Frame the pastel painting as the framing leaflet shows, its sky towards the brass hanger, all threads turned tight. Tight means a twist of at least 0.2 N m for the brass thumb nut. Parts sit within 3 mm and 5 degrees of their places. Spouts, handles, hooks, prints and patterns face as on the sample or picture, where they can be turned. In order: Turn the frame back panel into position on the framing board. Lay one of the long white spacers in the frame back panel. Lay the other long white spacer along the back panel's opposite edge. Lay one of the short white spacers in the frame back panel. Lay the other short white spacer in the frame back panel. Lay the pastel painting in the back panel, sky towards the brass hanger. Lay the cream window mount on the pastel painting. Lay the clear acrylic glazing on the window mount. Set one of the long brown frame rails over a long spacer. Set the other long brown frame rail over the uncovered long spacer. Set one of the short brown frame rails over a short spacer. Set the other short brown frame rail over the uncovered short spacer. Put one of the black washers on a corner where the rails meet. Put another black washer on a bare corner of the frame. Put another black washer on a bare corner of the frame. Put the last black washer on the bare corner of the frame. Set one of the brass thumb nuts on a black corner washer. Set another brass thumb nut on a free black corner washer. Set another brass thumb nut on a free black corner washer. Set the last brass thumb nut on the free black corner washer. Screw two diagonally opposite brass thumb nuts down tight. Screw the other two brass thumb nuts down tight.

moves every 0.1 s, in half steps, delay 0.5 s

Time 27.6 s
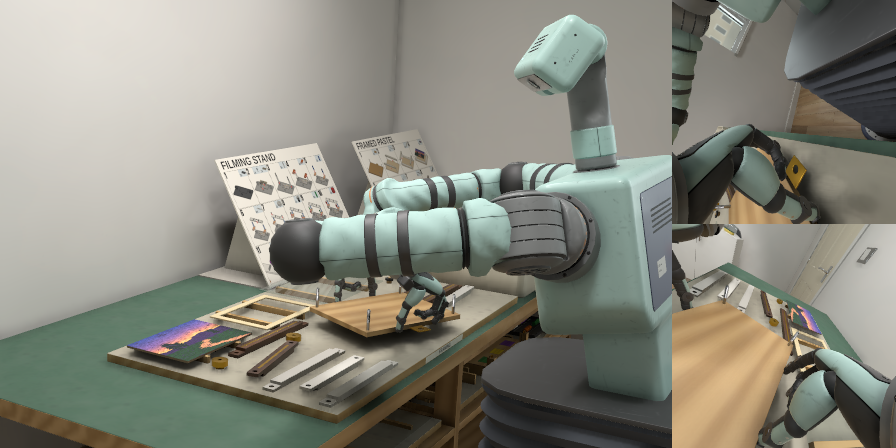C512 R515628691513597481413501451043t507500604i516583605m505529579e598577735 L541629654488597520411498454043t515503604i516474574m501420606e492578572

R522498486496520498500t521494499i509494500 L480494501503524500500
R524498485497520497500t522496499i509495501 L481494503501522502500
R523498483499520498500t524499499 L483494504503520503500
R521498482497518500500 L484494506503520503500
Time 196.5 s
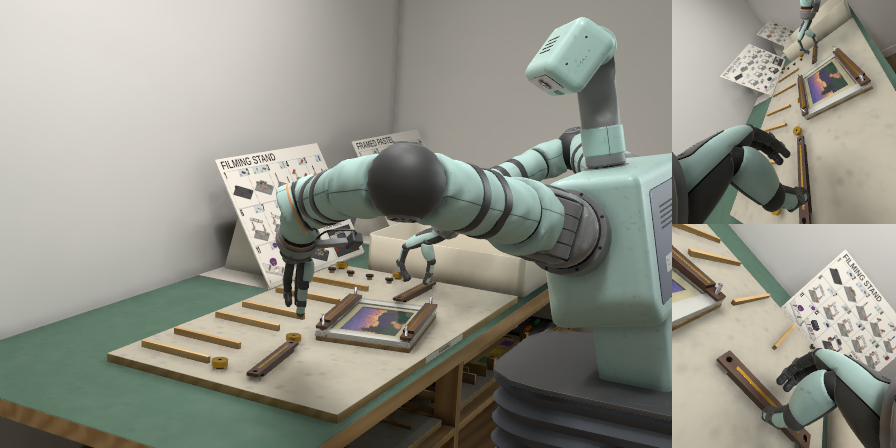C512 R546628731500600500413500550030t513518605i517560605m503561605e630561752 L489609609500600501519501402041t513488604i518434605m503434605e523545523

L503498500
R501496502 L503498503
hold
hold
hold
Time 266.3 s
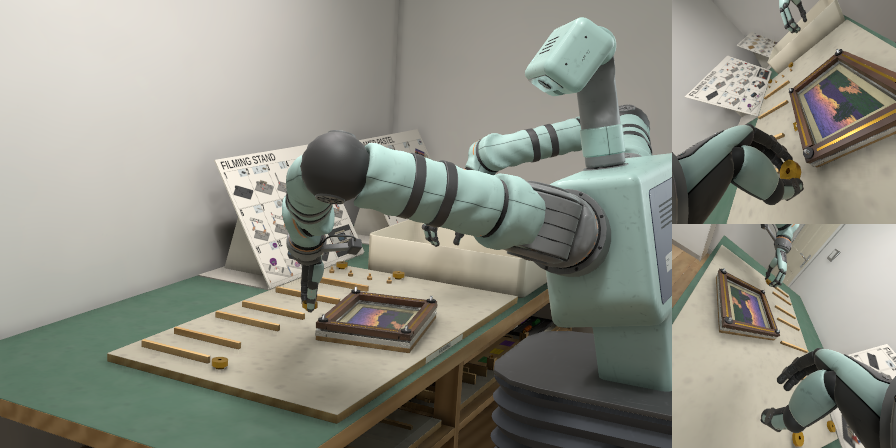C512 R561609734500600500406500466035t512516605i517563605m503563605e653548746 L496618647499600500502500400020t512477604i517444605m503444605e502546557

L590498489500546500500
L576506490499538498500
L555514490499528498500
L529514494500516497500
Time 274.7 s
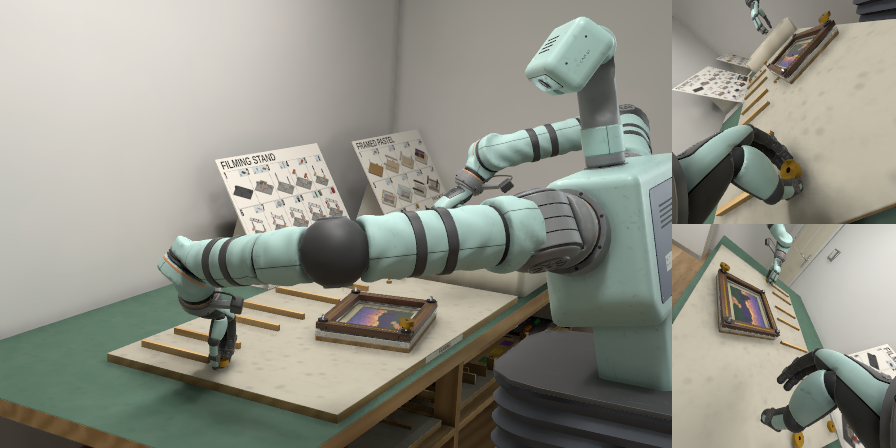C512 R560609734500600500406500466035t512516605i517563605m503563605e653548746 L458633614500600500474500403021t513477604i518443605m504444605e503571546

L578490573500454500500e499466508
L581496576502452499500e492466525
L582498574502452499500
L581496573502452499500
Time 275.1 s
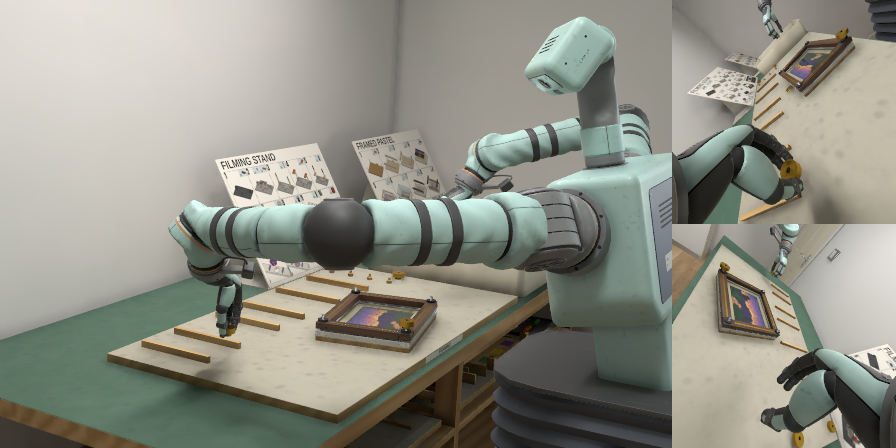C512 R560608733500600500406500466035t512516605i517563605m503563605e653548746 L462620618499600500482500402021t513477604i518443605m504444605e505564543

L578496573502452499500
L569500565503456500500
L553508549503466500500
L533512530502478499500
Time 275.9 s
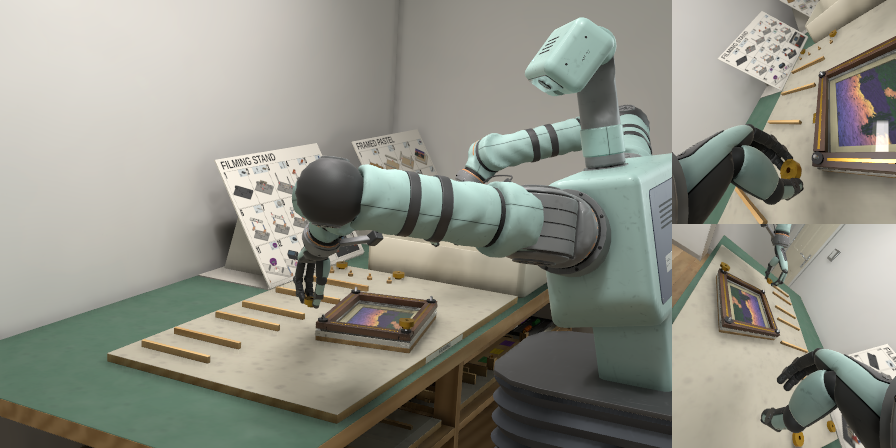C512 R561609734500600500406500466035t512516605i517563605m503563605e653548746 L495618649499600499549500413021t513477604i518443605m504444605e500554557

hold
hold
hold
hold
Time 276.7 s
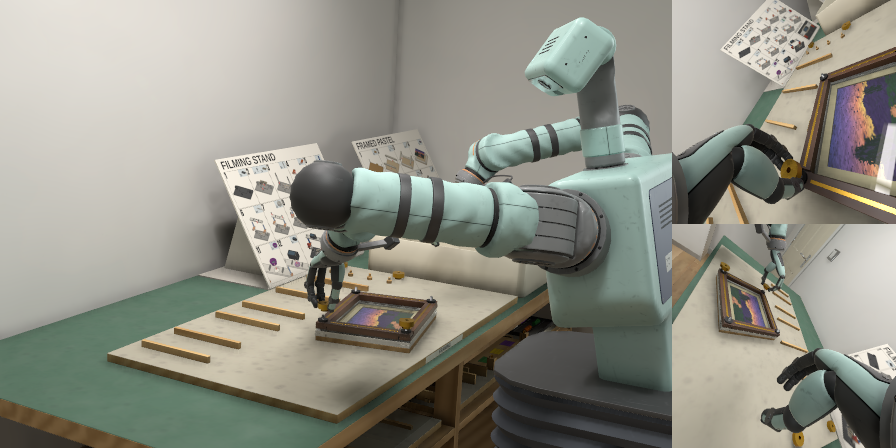C512 R561609734500600500406500466035t512516605i517563605m503563605e653548746 L500621654500600500557500418020t513477605i518443605m504444605e499557564

hold
hold
L502496496
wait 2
L499502498
L499506498
L500510497
L502510499
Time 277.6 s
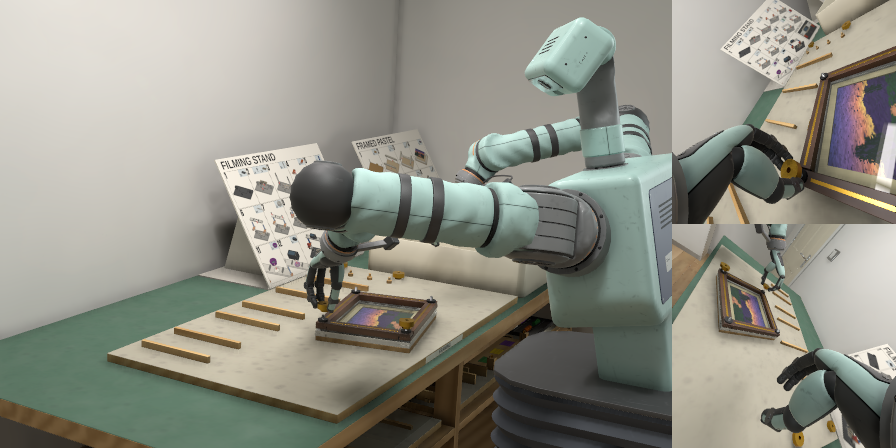C512 R561609734500600500406500466035t512516605i517563605m503563605e653548746 L499621653500600500557500418020t513477605i518443605m504444605e499557563

hold
L502500499
hold
hold
hold
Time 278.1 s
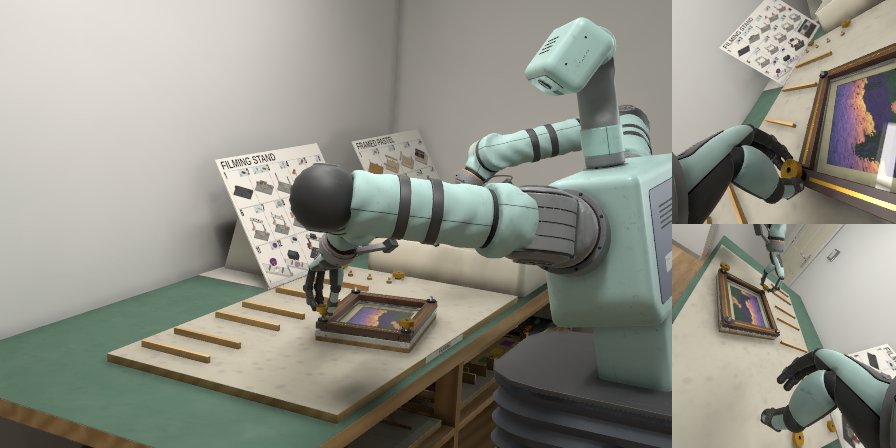C512 R561609734500600500406500466035t512516605i517563605m503563605e653548746 L499623653500600500557500418020t513477605i518443605m504444605e499558563

R480500517500516500500t501498500i500502500m500502500 L503498497t500495499i499504499m500501500
R456504538500532500500e461506513 Lt500499500i500500501m500500501
R439508552500544500500e446506514 Lt500501500i500499500m500499500
R430508560501550502500e435506513 Lt500502500i500499500m500499500
R426508564501554502500e429512513 Lt500503500i500498499m500498499
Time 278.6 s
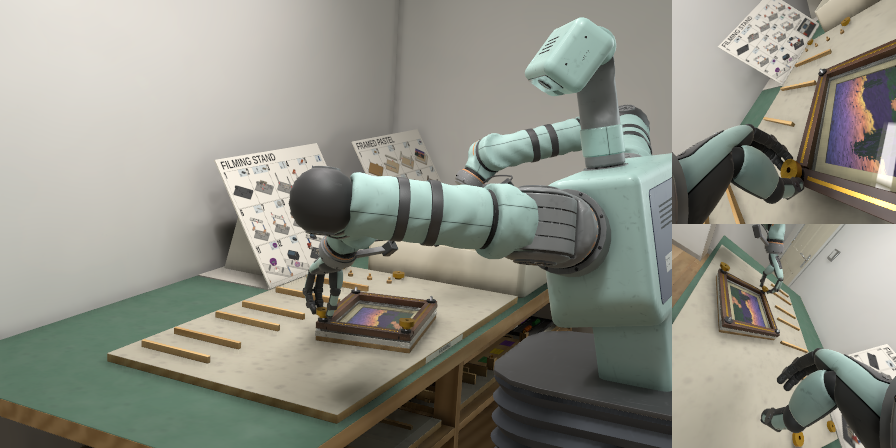C512 R561609734500600500406500466035t512516605i517563605m503563605e653548746 L499624654500600500557500418020t513477605i518443605m504444605e498559564

R426508564501554502500 L500494497t500503500i500497500m500497500
R426508564501554502500 L500478497t500509500i500492500m500491500
R426508564503556500500 L501460492
R426508564503556500500 L493458461501510502500i500496500
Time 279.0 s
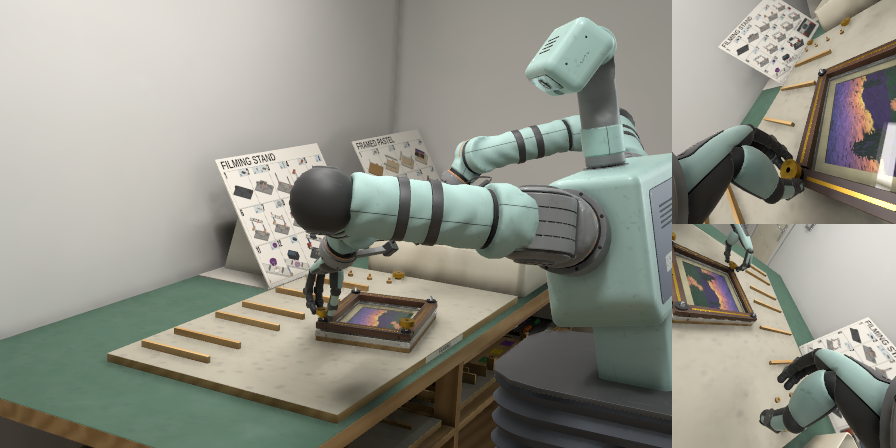C512 R550611743500600499400500491038t513514605i518564605m503565605e646549748 L499624654500600500557500418023t513478605i518441606m503443605e498559564

R426508564504554502500 L483462428500520500500
R424506562504554502500 L479470408500524500500
R426512561504554502500e388522467 L479476402500526500500
R438534553501548502500 L478480400499526498500
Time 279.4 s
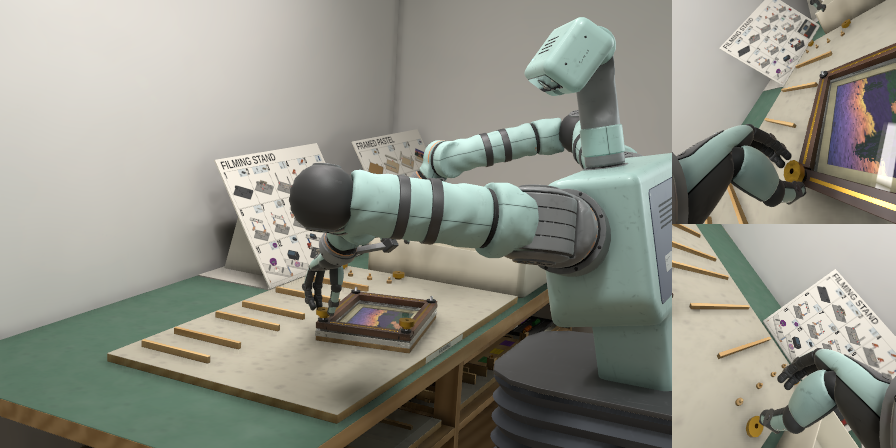C512 R534613757501600499405501531038t513514605i518564605m503565605e630551750 L499621653500600500557500418034t513483605i518436605m503437605e499557563

R450552543501538502500 L476480402499526498500
R472554526504522502500 L477480406500528500500
R492540509504508502500 L480480412500526500500
R501520502 L487482429500520500500
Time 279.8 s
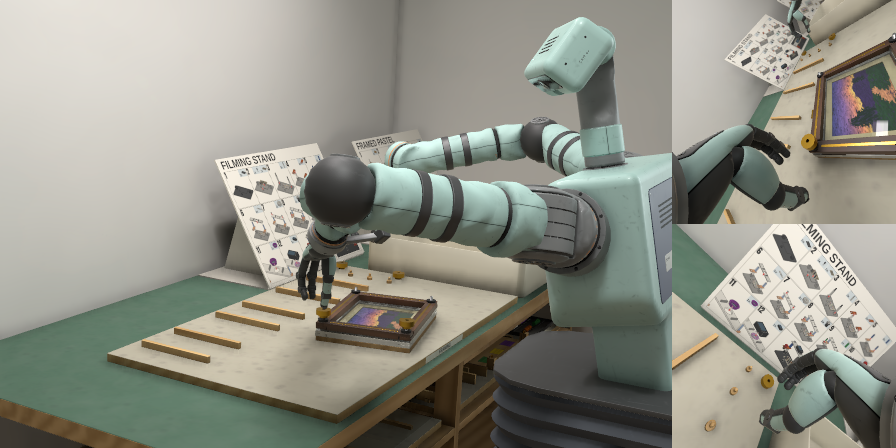C512 R517616772501600499425501566038t513514605i518564605m503565605e610556748 L495614638499600500544501410041t513488605i518434605m503433605e504552547

L491486452499514498500
R502500499 L495494475
R502500499
hold
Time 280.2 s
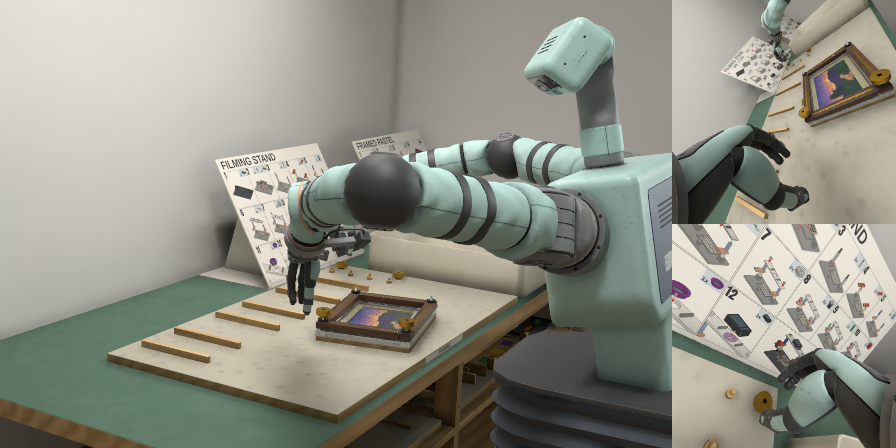C512 R508627780500600499442501582038t513514605i518564605m503565605e592564741 L490610617500600501525501403041t513488605i518434605m503433605e517548528

hold
hold
hold
L502496499
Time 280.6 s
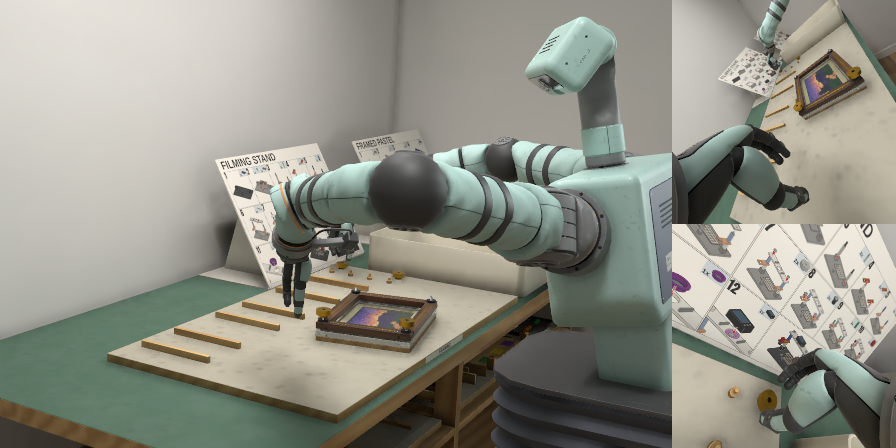C512 R508629780500600500443500582038t513514605i518564605m503565605e591566740 L488608608500600500517500401041t513488605i518434605m503433605e523547522

R504496499
R506496500
hold
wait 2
R503510500
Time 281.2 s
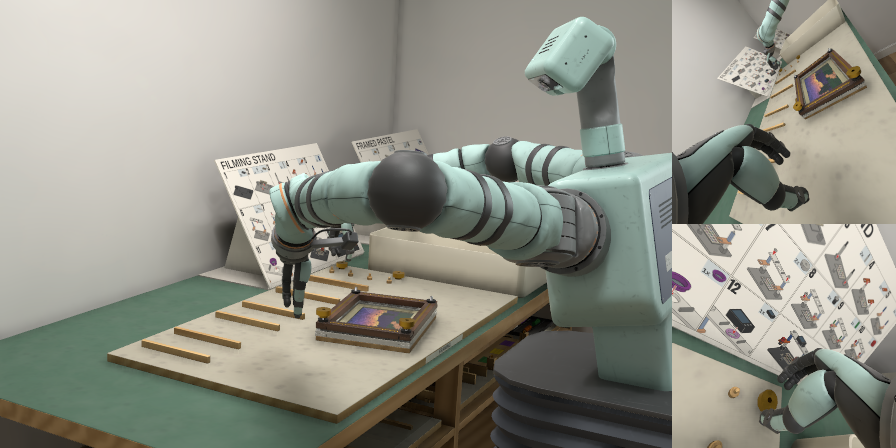C512 R508629780500600500443500582038t513514605i518564605m503565605e591566740 L488608608500600500517500402041t513488605i518434605m503433605e523547522

R503520500
R503522500
R502518499
R503510497
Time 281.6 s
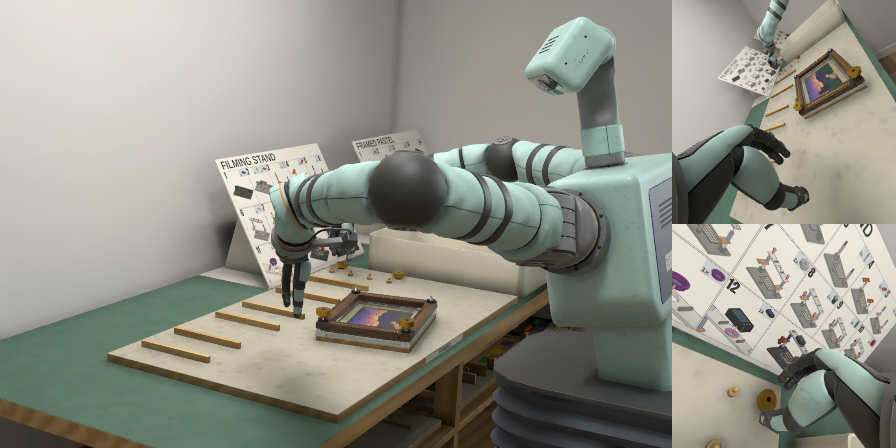C512 R508629780500600500443500582038t513514605i518564605m503565605e592566740 L488608608500600500517500402041t513488605i518434605m503433605e523547522

hold
hold
hold
hold
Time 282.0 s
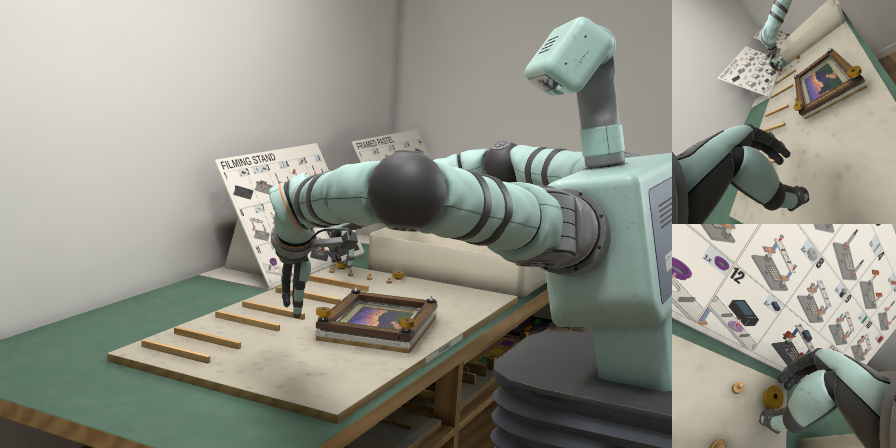C512 R508633780500600500443500582038t513514605i518564605m503565605e591568740 L488608608500600500517500402041t513488605i518434605m503433605e523547522

Rt500507500i500495500m500495500
Rt500512500i500489500m500489500
Rt500512500i500489500m500489500
Rt500503499i500499500m500499500
Rt500505498i500498499m500502499
Rt501510497i500496498m500501499
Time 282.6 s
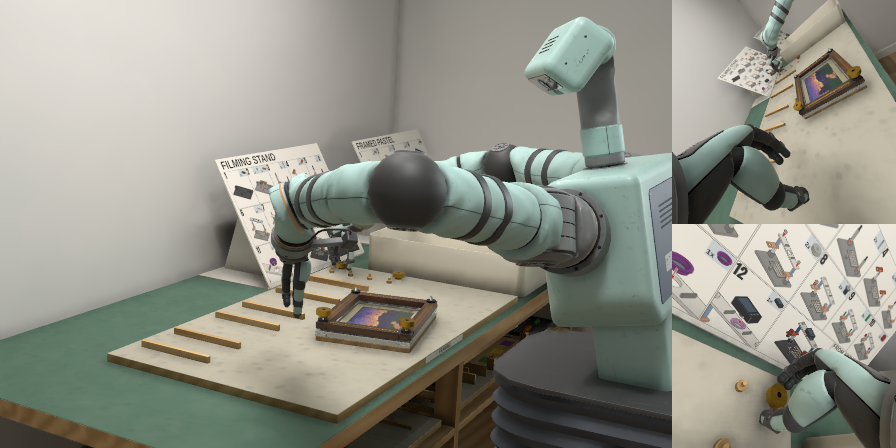C512 R508634780500600500443500582038t513514605i518564605m503565605e591569740 L488608608500600500517500402041t513488605i518434605m503433605e523547522

Ri500494498m500498499
Ri500493498
Ri500492498
Rm500498500
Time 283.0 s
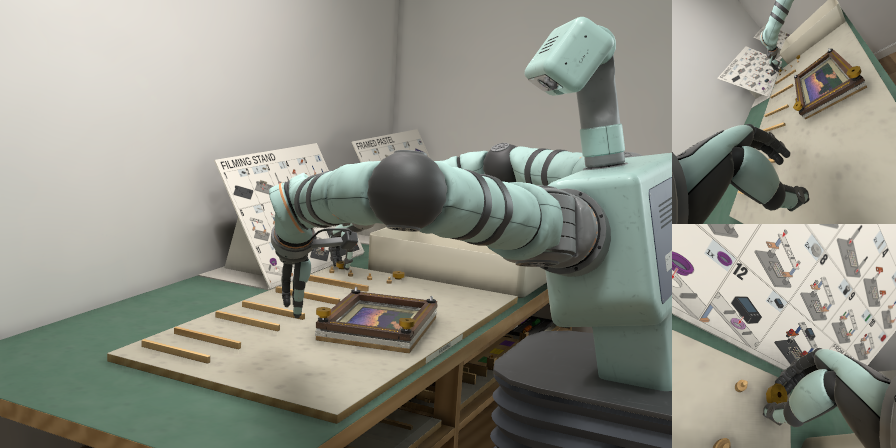C512 R508634780500600500443500582023t513521605i518558606m503557605e591569740 L488608608500600500517500402041t513488605i518434605m503433605e523547522

Rt501508498
R503486500t501509498m500498500
R503470500
R503448492500498500500
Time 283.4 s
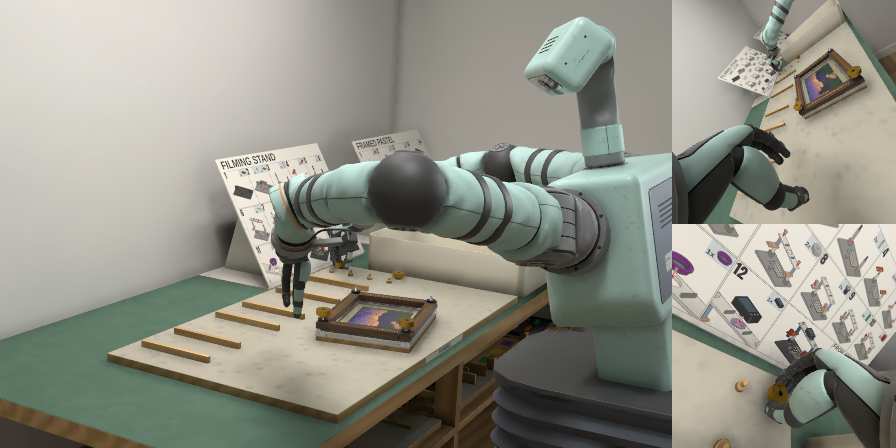C512 R508634780500600500443500582021t513524604i518558605m503557604e591569740 L488608608500600500517500402041t513488605i518434605m503433605e523547522

R505422478500494500500
R508422454500486500500e526448512
R509448421500476500500e532456512
R510474402500470500500e530470511
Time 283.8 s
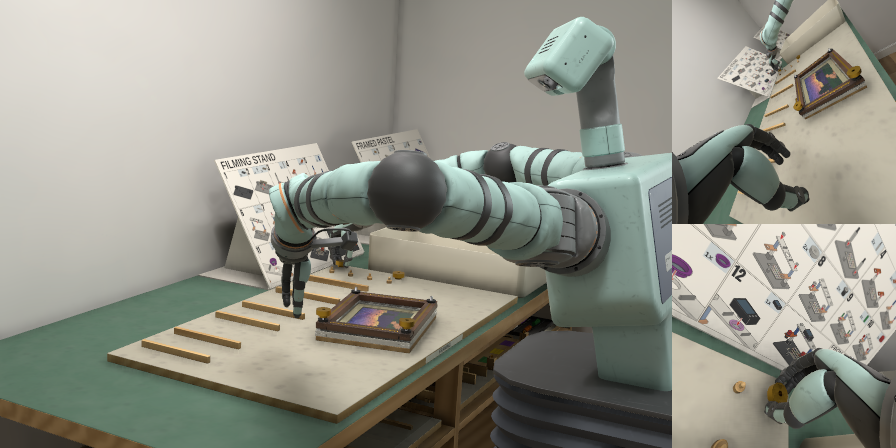C512 R508633780500600500443500582021t513524604i518557605m503557605e591569740 L488608608500600500517500402041t513488605i518434605m503433605e523547522

R511488393497466500500
R511498390497466500500
R510500392499466498500
R510498392499466498500
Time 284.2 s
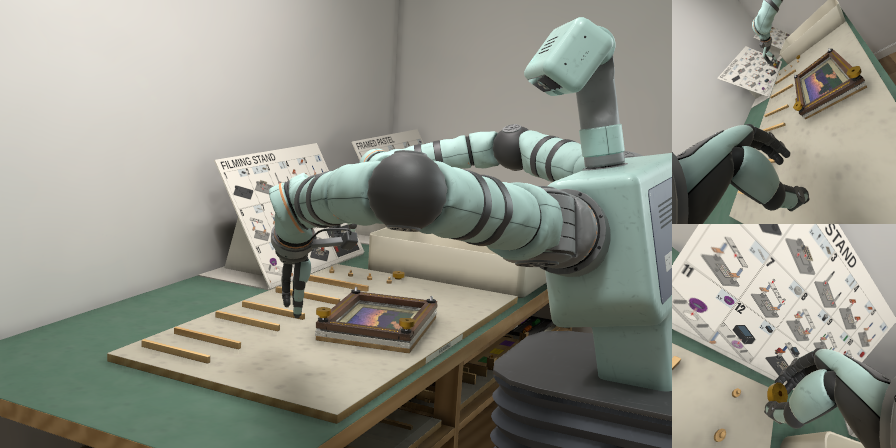C512 R509619773500600501436499577021t513524604i518557605m503557605e595560742 L488608608500600500517500402041t513488605i518434605m503433605e523547522

R513498392497466500500m500497499
R511498390497464500500e495494497
R511498390499464498500e486494493
R511498390500466500500e478498490
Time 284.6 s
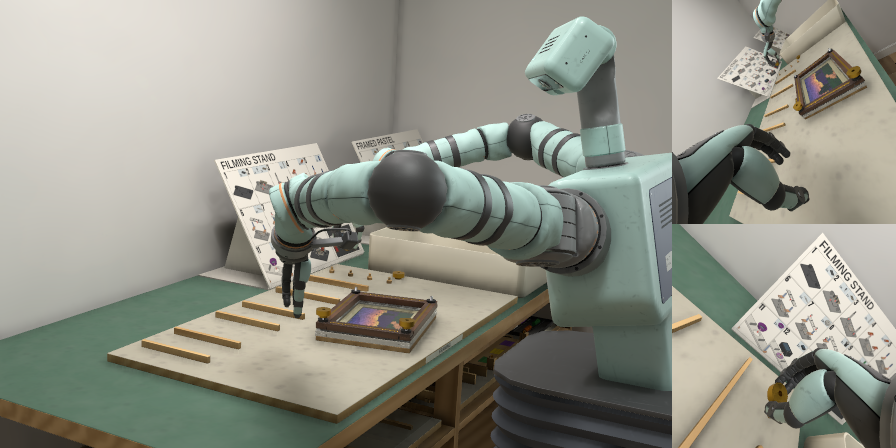C512 R511617750500600501419499559021t513524604i518557605m503557605e602554745 L488608608500600500517500402041t513488605i518434605m503433605e523547522

R510498392498466501500
R510502404497470500500
R508510427499476498500
R506516455499486498500
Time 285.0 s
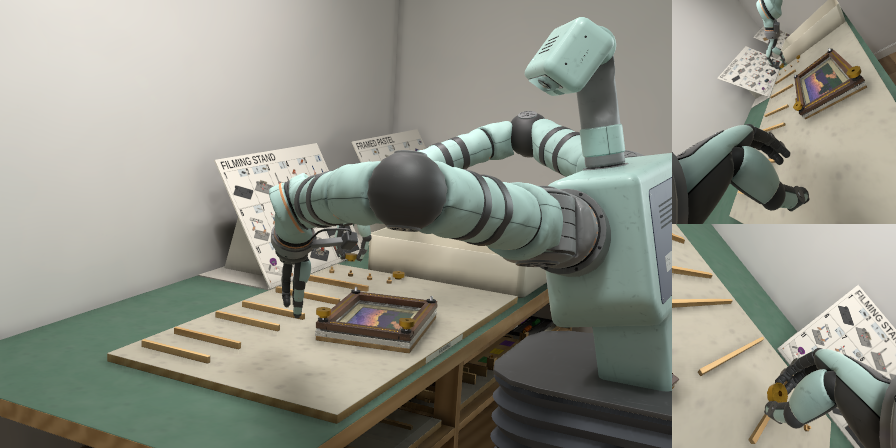C512 R513617727500600501407500536021t513524604i518557605m503557605e602553744 L488608608500600500517500402041t513488605i518434605m503433605e523547522

R504512480
R503506497498498501500
R504504502
hold
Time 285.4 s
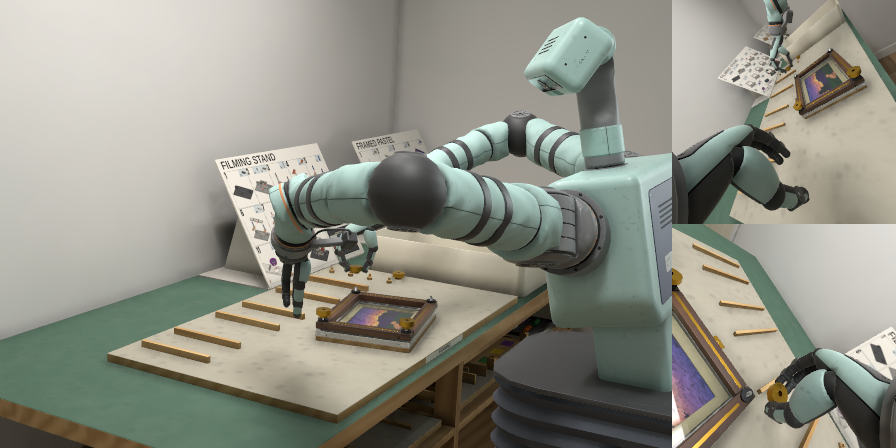C512 R514618705500600501401500513021t513524604i518557605m503556605e598552742 L488608608500600500517500402041t513488605i518434605m503433605e523547522

hold
hold
hold
hold
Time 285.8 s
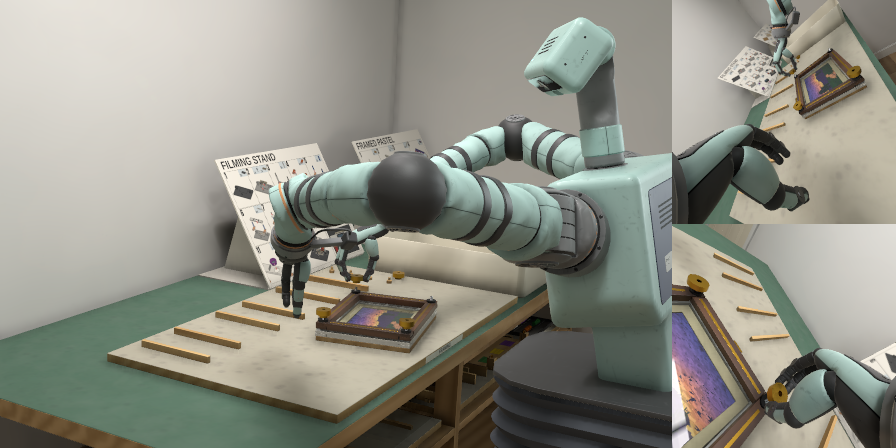C512 R515621701500600500400500509021t513524604i518557605m503556605e596554742 L488608608500600500517500402041t513488605i518434605m503433605e523547522

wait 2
R501502502
R501506502
R503510500
R503510500t502509498i499493499
R503504500
hold
R504498499
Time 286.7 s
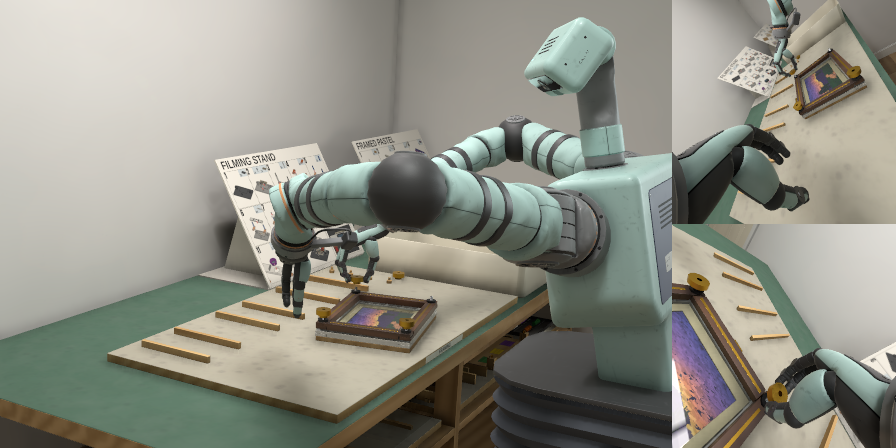C512 R515621701500600500400500509021t513524604i518557605m503556605e596555742 L488608608500600500517500402041t513488605i518434605m503433605e523547522

hold
hold
R503498497502500499500t501504499i500496499m500498499
Rt500499500i500499500m500499500
